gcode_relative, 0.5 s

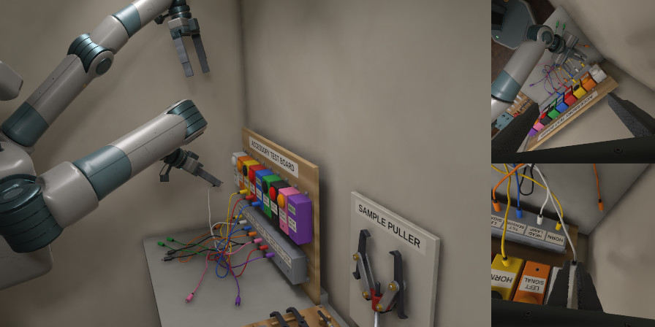R 753 123 1077, 75 -7 -65, 10 100 0, 13. L 698 90 1485, 13 -19 -97, 82 57 0, 128. Base. Camera -49 -1100 1572, 59 76 -28, 78 -62 -6

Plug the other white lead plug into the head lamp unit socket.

T1 G91 G1 X26.2 Y-5.6 Z-0.1 A0.6 B4.4 C-8.9 S0.0
T2 G91 G1 X0.2 Y1.1 Z-0.2
